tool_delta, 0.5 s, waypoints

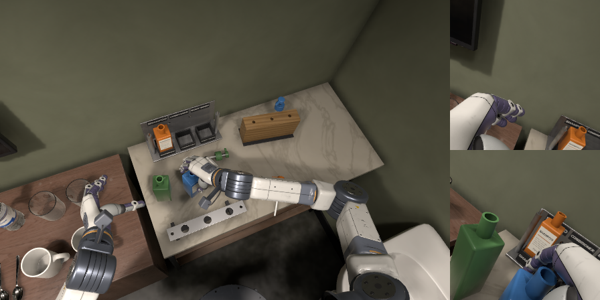R -34 947 348, -29 96 2, -64 -21 74, 66, tips 15 6 124, 21 88 125, 4 87 125, -13 88 122, -28 90 109. L -197 739 234, 44 62 65, 85 -5 -52, 96, tips 15 12 123, 21 -106 124, 4 -106 125, -13 -107 122, -28 -104 102. Camera 1055, 7 90 44, 100 -8 0

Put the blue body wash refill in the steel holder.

R500500500500500500467t501520498i500486499m501490499r500487500l500488501 L500500500
